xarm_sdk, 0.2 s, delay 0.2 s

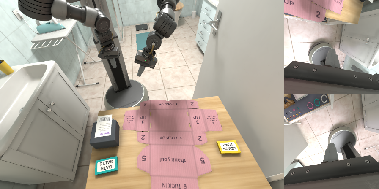R 367 -29 138, 0 0 -100, -43 -90 0, 0. L 526 84 142, -9 -46 -88, -39 -80 46, 0. Base. Camera 1096 -65 645, -63 16 -76, 37 92 -12
right.set_servo_cartesian([366.5, -29.3, 138.3, -179.9, 0.2, -25.7])
right.set_gripper_position(0)
left.set_servo_cartesian([525.9, 84.0, 141.9, 152.7, -6.3, -22.6])
left.set_gripper_position(0)
base.move(0.0, 0.0, 0.0)

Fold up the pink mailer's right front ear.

right.set_servo_cartesian([366.9, -29.4, 138.2, -179.9, 0.2, -25.8])
right.set_gripper_position(3)
left.set_servo_cartesian([526.2, 84.7, 142.2, 152.7, -6.2, -22.5])
left.set_gripper_position(3)
base.move(56.6, 3.2, 6.7)
